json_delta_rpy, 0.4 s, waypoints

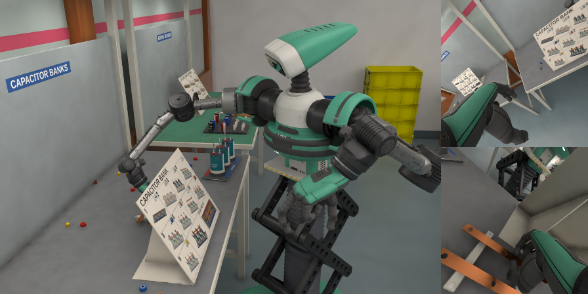R 437 -338 18, 1 0 -100, -63 77 -1, 4, tips 18 33 107, 19 59 108, 6 44 64, -10 42 56, -22 41 51. L 519 418 345, 0 0 -100, -76 65 -1, 73, tips 15 -3 125, 24 -91 126, 6 -91 125, -10 -40 66, -21 -39 59. Base. Camera 1098 839 784, -60 -72 -36, -76 65 -3

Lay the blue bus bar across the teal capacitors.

{"right": {"position": {"x": 0.4, "y": 0.1, "z": 12.7}, "rotation": {"roll": 0.0, "pitch": 0.1, "yaw": -0.1}, "grip": 0.01, "thumb": {"thumb_x": 0.8, "thumb_y": 8.0, "thumb_z": -4.2}, "index": {"index_x": 1.4, "index_y": -8.8, "index_z": -5.0}, "middle": {"middle_x": 0.0, "middle_y": 0.5, "middle_z": -0.5}, "ring": {"ring_x": 0.1, "ring_y": 2.0, "ring_z": -0.9}, "little": {"little_x": 0.0, "little_y": 1.0, "little_z": -0.9}}, "left": {"position": {"x": 0.0, "y": 0.2, "z": -0.1}, "thumb": {"thumb_x": 0.1, "thumb_y": -0.3, "thumb_z": 0.0}, "middle": {"middle_x": 0.0, "middle_y": -0.2, "middle_z": 0.0}, "ring": {"ring_x": -0.1, "ring_y": 0.0, "ring_z": 0.0}, "little": {"little_x": -0.5, "little_y": 0.0, "little_z": -0.6}}, "base": {"forward": 0.0, "left": 0.1, "turn_left": 0.0}}
